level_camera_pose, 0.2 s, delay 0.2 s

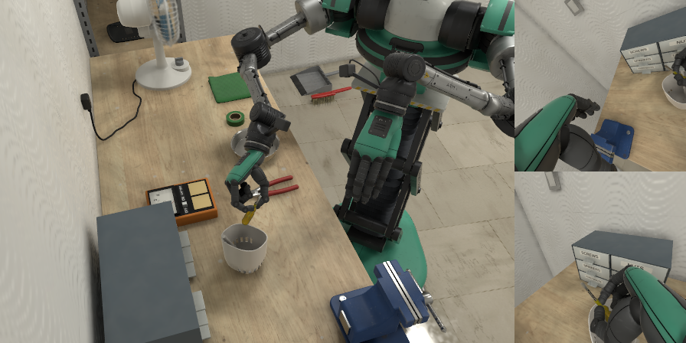R -21 814 693, 28 74 -61, -87 -8 -49, 0, tips 18 36 106, 19 53 108, 7 44 64, -10 42 57, -22 41 52. L 198 684 677, 0 100 0, 48 0 88, 96, tips 15 12 123, 21 -106 124, 4 -106 125, -13 -107 122, -28 -104 102. Camera 1011, -1 70 71, 100 2 0
R495703423528574439413492451000t500500500i500500500m500500500r500500500l500500500 L550671419500600500548500588096t500500500i500500500m500500500r500500500l500500500

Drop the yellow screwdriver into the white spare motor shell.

R493703418526564428405504470000t500503498i501497498m500500501r500499500
